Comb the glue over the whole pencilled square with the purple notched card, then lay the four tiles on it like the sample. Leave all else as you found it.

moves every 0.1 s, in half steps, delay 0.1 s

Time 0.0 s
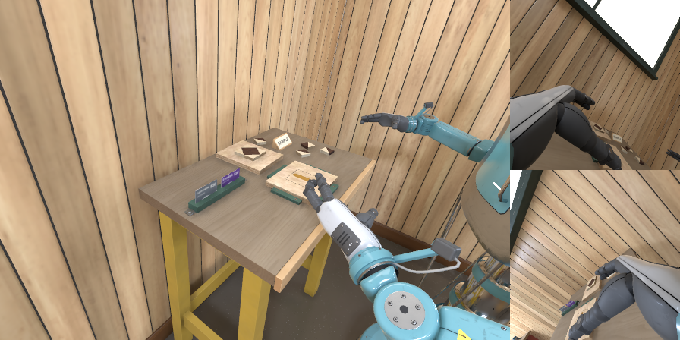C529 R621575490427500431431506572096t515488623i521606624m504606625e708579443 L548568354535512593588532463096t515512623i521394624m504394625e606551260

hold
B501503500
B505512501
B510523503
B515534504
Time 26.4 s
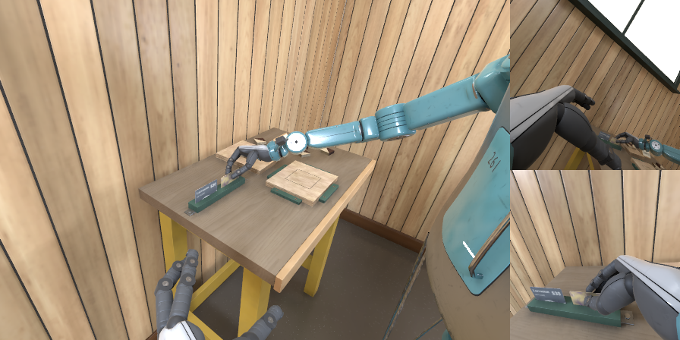C529 R491604432443561446426490567009t515533624i521556625m504557625e604556433 L499568302530512595589532467096t515512623i521394624m504394625e562551211

R523462519t500489501m500513501
R514450512t500495500m500509500
R506438504
R500446500
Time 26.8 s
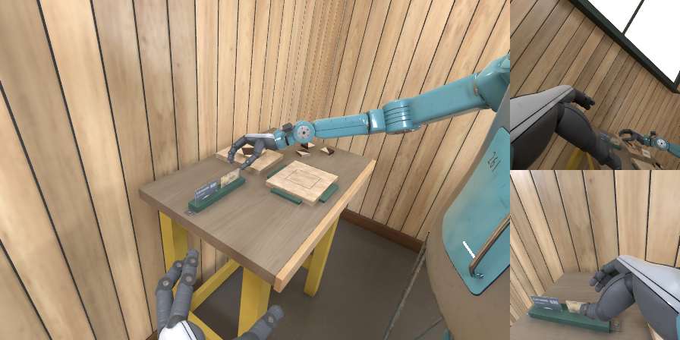C529 R495593435443561446426490567037t515521624i521572625m504572625e611552439 L500568302530512595589532467096t515512623i521394624m504394625e562551211

R500462498
R498480498
hold
hold
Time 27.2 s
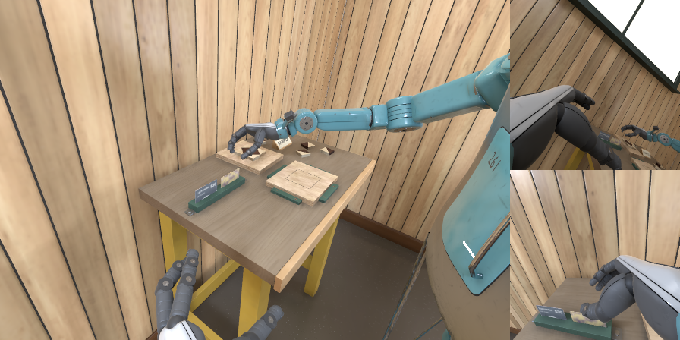C529 R495588435443561446426490567037t515521624i521572625m504573625e612551440 L500568302530512595589532467096t515512623i521394624m504394625e562551211

hold
Rt500499501i499502501m501499500
Rt500492502i498510502m501491496
Rt500481502i496521501m501479480
Rt500473499i495524499m501473461
Rt501475497i496522496m502481456
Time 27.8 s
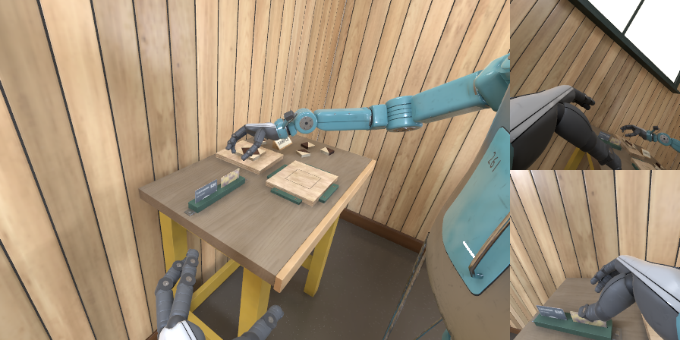C529 R495588435443561446426490567049t515508626i519588627m505557612e612551440 L500568302530512595589532467096t515512623i521394624m504394625e562551211

Ri498514497m501492471
Ri499507498m501498490
Rm500500496
hold
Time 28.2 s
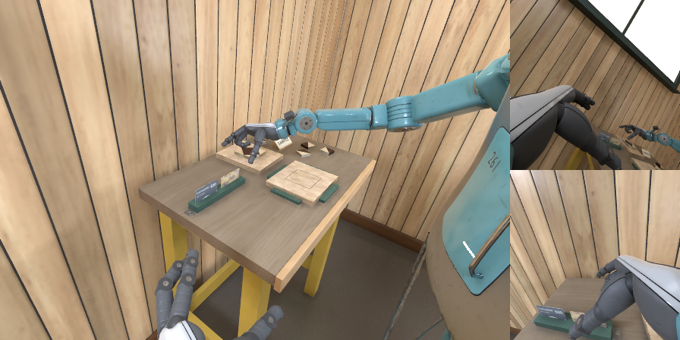C529 R495588435443561446426490567071t515488623i516606624m506543577e612551440 L500568302530512595589532467096t515512623i521394624m504394625e562551211

R502500498500504500500t500507501i500497501
R510502500498516500500t500513501i500491502
R522502507498528500500t500515501i500489502
R539504521498536498500t500505500i500488500
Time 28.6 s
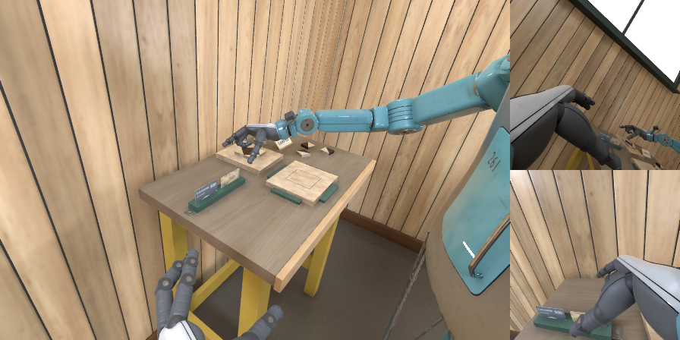C529 R496588435439561449431491572059t516497624i515600625m506543574e615557436 L500568302530512595589532467096t515512623i521394624m504394625e562551211

R551506530498540498500t500505500i500496500
R563508536500540498500t499502500i499497500
R571508542500540500500t500505500i500498500
R582508547498538500500t500509500i500492500m500500498
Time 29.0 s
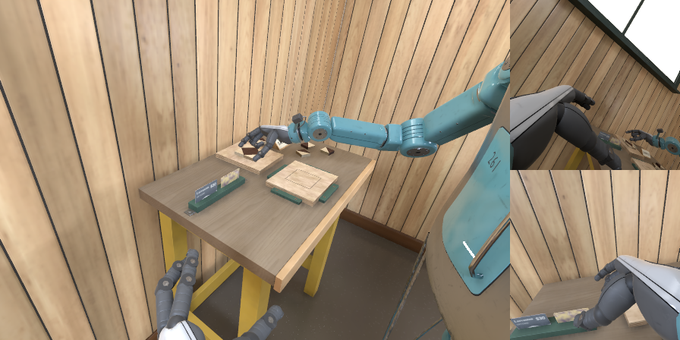C529 R505589441429561465451493587050t516503624i515592626m506543574e624566429 L500568302530512595589532467096t515512623i521394624m504394625e562551211

R588510549498538498500t500501500i500501500m501500500
R592512553498538498500t500498500i500501500m500500501
R592514553498536500500i500502500m500500501
R592514553498534500500
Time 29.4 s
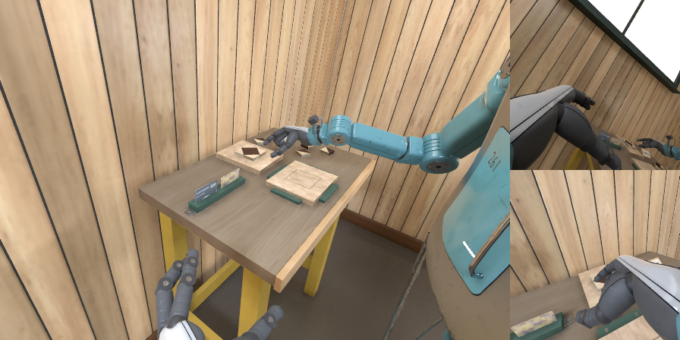C529 R526591454422561488480495598046t516506624i515590626m506543574e641573420 L500568302530512595589532467096t515512623i521394624m504394625e562551211

R592514553500534498500i500499500
R592512555500532498500
R592514555498532500500
R592514555498532500500e539502473
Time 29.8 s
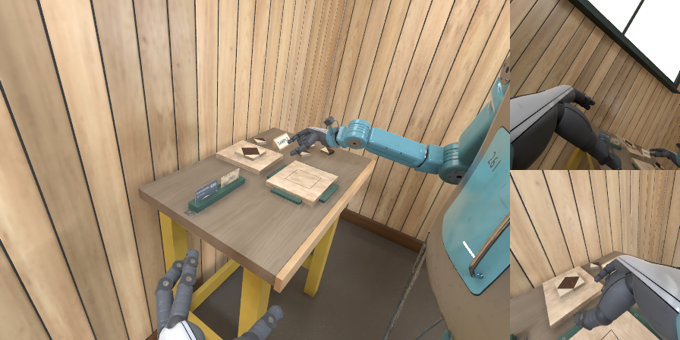C529 R545594467421562506504495600047t516505624i515589626m506543574e651575412 L500568302530512595589532467096t515512623i521394624m504394625e562551211

R590514555498534500500e533502473
R590514555498534500500e525504473
R590516555498534500500e519506471
R590516557498536500500e511506474
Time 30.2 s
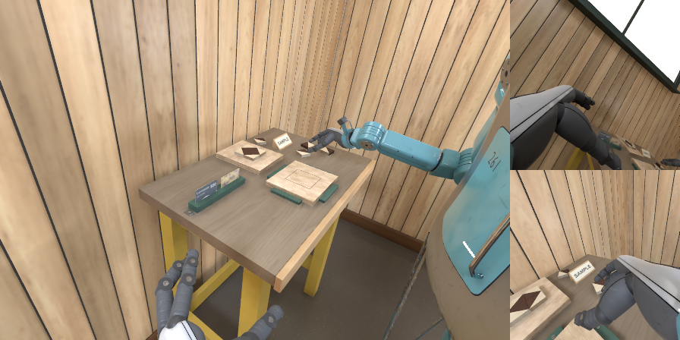C529 R565597479425562524528497596047t516505624i515589626m506543574e657576407 L500568302530512595589532467096t515512623i521394624m504394625e562551211

R588516555498538500500e501508476
R582514553498538500500e491510480
R574516550498538500500e484512485
R563516546498538500500e474512487
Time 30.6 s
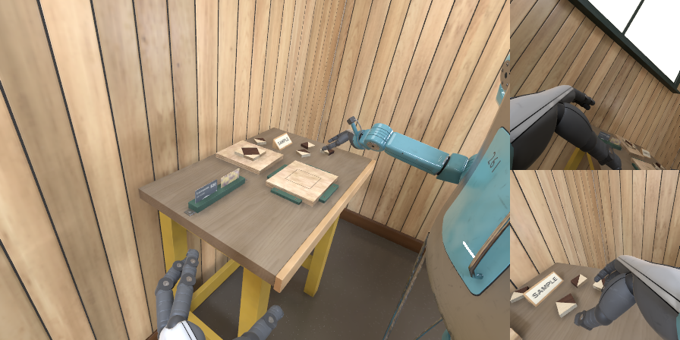C529 R583600492434562542553499585047t516505624i515589626m506543574e657577402 L500568302530512595589532467096t515512623i521394624m504394625e562551211

R555516540498536500500e470512493
R543514533500526500500e480506499
R531510525500514500500
R516504513500506500500
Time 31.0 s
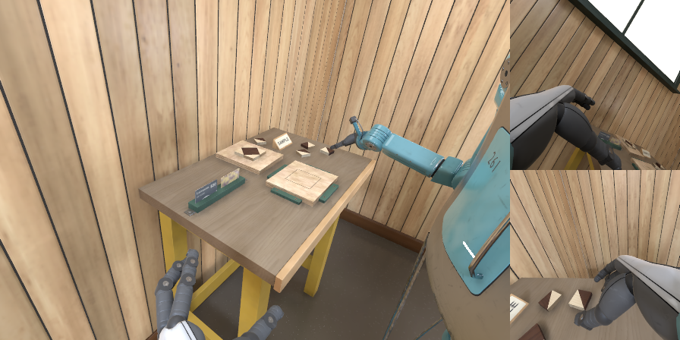C529 R595603500444562555570500572047t516505624i515589626m506543574e653579402 L500568302530512595589532467096t515512623i521394624m504394625e562551211

R504502506
hold
hold
hold
